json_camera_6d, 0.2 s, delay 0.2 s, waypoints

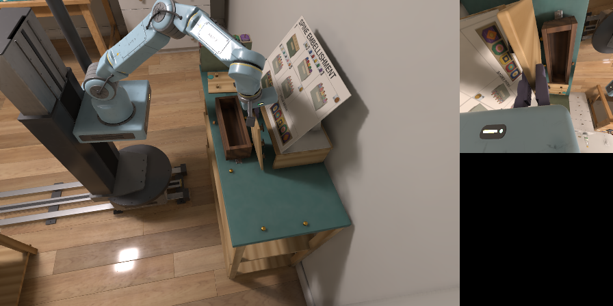R 72 -120 821, 15 51 84, -97 24 3, 7. Base. Camera 1670, 4 -55 -83
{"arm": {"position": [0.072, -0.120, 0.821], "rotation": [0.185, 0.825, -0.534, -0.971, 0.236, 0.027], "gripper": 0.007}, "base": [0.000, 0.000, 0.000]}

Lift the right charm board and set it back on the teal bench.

{"arm": {"position": [0.068, -0.158, 0.834], "rotation": [0.181, 0.859, -0.479, -0.979, 0.205, -0.002], "gripper": 0.000}, "base": [0.000, 0.000, 0.000]}
